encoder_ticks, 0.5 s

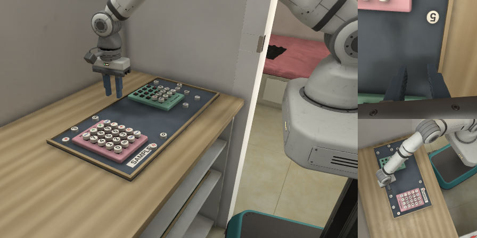R joints -1 55 79 0 47 95, 701 25 80, -1 -1 -100, 100 -7 -1, 30. Torso joints 540. Base. Camera 278 765 482, 22 -83 -51, -96 -28 4
2032,2672,2943,2051,2583,3134,30,540,0,0,2048

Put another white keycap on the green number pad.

1969,2772,2806,2057,2618,2739,30,540,0,0,2048
